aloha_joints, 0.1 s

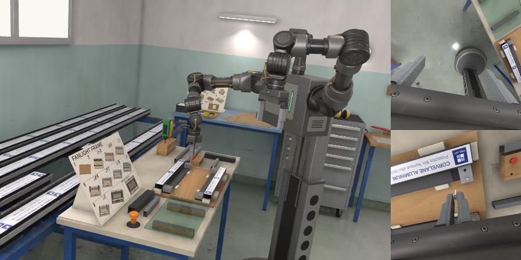R joints 80 53 -109 117 -68 -17 15, 403 -346 933, 0 0 -100, -69 -73 0, 8. L joints 145 39 -134 102 -78 38 141, 487 367 1311, 0 0 -100, 0 -100 0, 110. Torso joints 875. Base. Camera 1358 1406 1593, -47 -85 -25, -88 45 11
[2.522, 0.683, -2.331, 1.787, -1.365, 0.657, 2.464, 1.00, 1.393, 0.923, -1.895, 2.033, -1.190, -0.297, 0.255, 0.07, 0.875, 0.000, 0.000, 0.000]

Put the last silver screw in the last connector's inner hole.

[2.520, 0.685, -2.332, 1.785, -1.364, 0.655, 2.462, 1.00, 1.411, 0.763, -1.889, 1.901, -1.195, -0.242, 0.164, 0.00, 0.876, 0.000, 0.000, 0.000]
